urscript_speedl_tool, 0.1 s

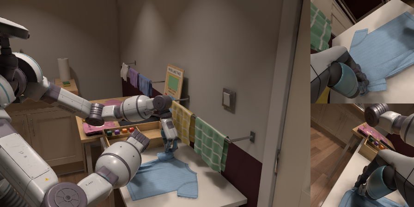R -147 701 1140, -3 99 16, -35 -16 92, 0, tips 21 50 154, 33 62 155, 5 61 155. L 58 667 1248, -5 98 19, -48 -19 86, 0, tips 20 -50 153, 31 -58 153, 5 -61 155. Base. Camera 1543, 0 31 95, 100 1 0

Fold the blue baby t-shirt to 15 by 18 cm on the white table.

speedl(in_tool([-0.001, 0.000, -0.007, -0.06, 0.00, 0.00]), a=5) # right
rq_move(255) # right
set_thumb([0.000, 0.000, 0.000]) # right
set_index([0.000, 0.000, 0.000]) # right
set_middle([0.000, 0.000, 0.000]) # right
speedl(in_tool([-0.001, -0.013, -0.014, -0.08, 0.03, 0.03]), a=5) # left
rq_move(255) # left
set_thumb([0.000, 0.000, 0.000]) # left
set_index([0.000, 0.000, 0.000]) # left
set_middle([0.000, 0.000, 0.000]) # left
set_base([0.000, 0.000, 0.00])
